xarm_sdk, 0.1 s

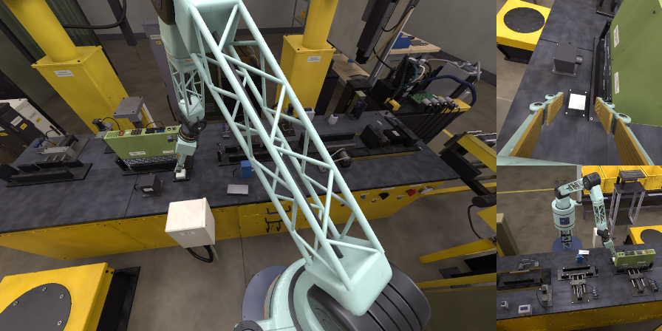R 720 511 145, 9 46 -88, 99 0 11, 83. Camera 55 201 898, 62 -8 -78, -12 -99 0
arm.set_servo_cartesian([719.9, 511.3, 145.0, 173.0, -27.3, 93.5])
arm.set_gripper_position(400)

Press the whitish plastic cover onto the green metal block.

arm.set_servo_cartesian([725.8, 510.6, 103.6, 179.0, -32.2, 91.0])
arm.set_gripper_position(381)
